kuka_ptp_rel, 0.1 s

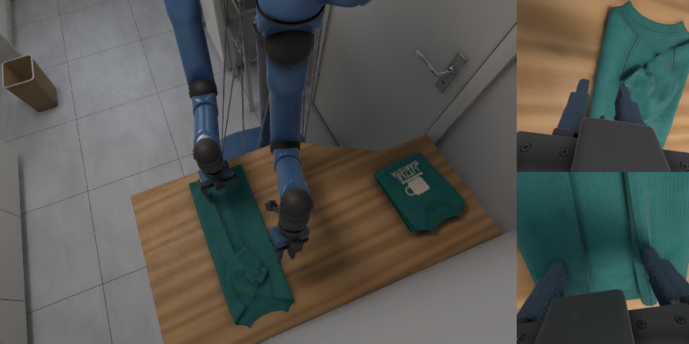R joints -56 22 93 1 -110 -11, 355 193 28, 3 8 -100, 92 -39 0, 94. L joints 48 5 126 8 -109 25, 377 501 90, 33 18 -92, 89 -38 25, 34. Torso joints 612. Base. Camera 520 592 987, -28 -33 -90, -71 70 -4

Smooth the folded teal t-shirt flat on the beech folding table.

; hold
